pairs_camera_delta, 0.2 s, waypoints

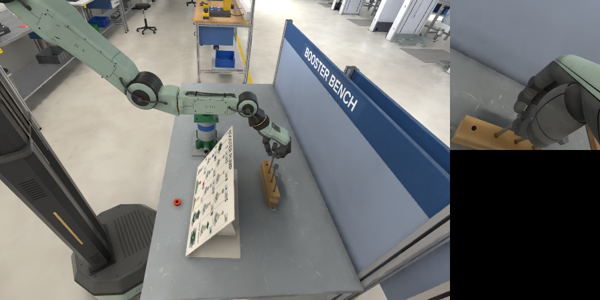R 202 12 909, 1 73 68, 99 9 -11, 10, tips 20 41 148, 30 67 149, 8 73 150, -13 50 68. Base. Camera 808, 4 -73 -68

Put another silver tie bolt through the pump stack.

position x=+2 y=-28 z=-26 rotation rx=+0.0 ry=-0.1 rz=+0.1 grip=-10 thumb thumb_x=-1 thumb_y=+8 thumb_z=-2 index index_x=+0 index_y=-2 index_z=-1 middle middle_x=+0 middle_y=-5 middle_z=-2 ring ring_x=+0 ring_y=+2 ring_z=-1 | base forward=+0 left=+0 turn_left=+0.0
